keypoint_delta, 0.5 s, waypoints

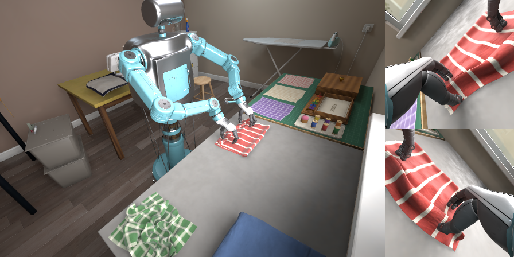R 156 663 810, 0 100 0, 80 0 -60, 53, tips 15 13 125, 21 80 126, 4 81 125. L 286 664 957, 0 100 0, -71 0 70, 54, tips 16 -12 125, 21 -81 126, 4 -82 125. Base. Camera 1461, -4 58 81, 100 7 0

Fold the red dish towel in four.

R501502499504499498497499503t500500500i500500500 L502501499525501474474501524t500480498i499516498m500513499
